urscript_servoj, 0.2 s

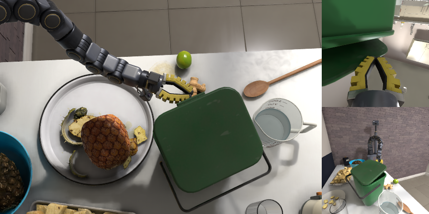R joints 4 18 -26 25 51 -20 9, 612 65 247, 99 -13 -2, 13 99 1, 0. Camera 612 -240 1138, -6 28 -96, 98 20 0
servoj([0.0670, 0.3080, -0.4554, 0.4414, 0.8871, -0.3410, 0.1485])
rq_move(255)

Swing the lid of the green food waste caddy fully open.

servoj([0.0931, 0.2729, -0.4559, 0.4397, 0.8342, -0.2936, 0.1754])
rq_move(254)
